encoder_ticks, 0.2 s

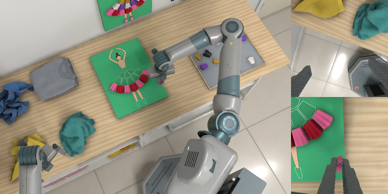R joints 105 65 -112 128 -90 81 101, 463 -343 883, 0 -1 -100, -63 -77 1, 14. L joints 122 52 -104 102 -68 98 -130, 561 323 1104, 0 0 -100, 0 -100 0, 128. Torso joints 642. Base. Camera 118 228 2479, 21 -27 -94, -81 -59 -1
3248,2792,778,3503,1027,2965,3194,14,3442,2637,870,3212,1273,3162,565,128,642,0,0,2048

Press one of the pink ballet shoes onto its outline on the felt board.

3223,2652,797,3488,1035,2933,3316,9,3441,2638,870,3213,1272,3161,566,128,643,0,0,2048
